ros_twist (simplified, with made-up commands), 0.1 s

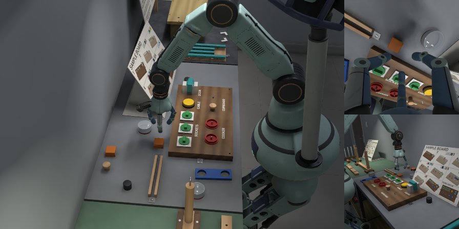R 436 -15 845, 0 -1 -100, 5 -100 1, 53, tips 0 -35 146, 30 17 147, -29 17 146. Base. Camera 251 1262 1982, 8 -76 -64, -99 -11 0

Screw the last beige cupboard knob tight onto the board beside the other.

twist: {linear: {x: 0.173, y: 0.159, z: 0.002}, angular: {x: 0.03, y: 0.02, z: 1.67}}
gripper: {position: 0.053}
thumb: {thumb_x: 0.000, thumb_y: 0.000, thumb_z: 0.000}
index: {index_x: 0.000, index_y: 0.000, index_z: 0.000}
middle: {middle_x: 0.000, middle_y: 0.000, middle_z: 0.000}
cmd_vel: {linear: {x: 0.000, y: 0.000}, angular: {z: 0.00}}
